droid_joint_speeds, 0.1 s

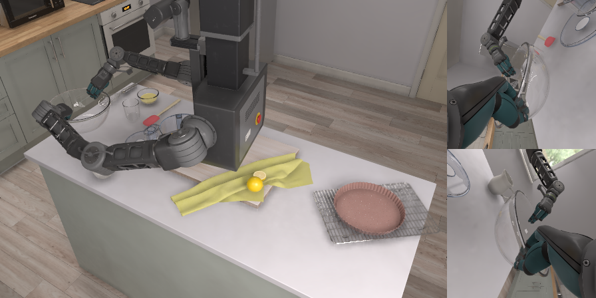R joints 65 21 -36 46 86 -71 -99, 756 -189 156, 51 15 -85, -9 99 12, 0, tips 18 39 124, 19 53 125, 6 51 125, -13 53 121. L joints 69 14 -52 48 90 -58 -87, 754 51 159, 51 -15 -85, 7 99 -13, 0, tips 15 -37 124, 22 -52 126, 7 -51 126, -11 -43 55. Torso joints 408. Base. Camera -453 1117 1180, 30 -71 -63, -93 -38 -2

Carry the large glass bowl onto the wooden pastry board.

[-0.26, 0.37, 0.05, 1.11, -0.08, -0.07, 0.81, 1.00, 0.000, 0.000, 0.000, 0.000, 0.000, 0.000, 0.000, 0.000, 0.000, 0.000, 0.000, 0.000, -0.14, 0.55, 0.03, 1.12, -0.14, -0.09, 0.66, 1.00, 0.000, 0.000, 0.000, 0.000, 0.000, 0.000, 0.000, 0.000, 0.000, 0.000, 0.000, 0.000, 0.000, 0.000, 0.000, 0.00]
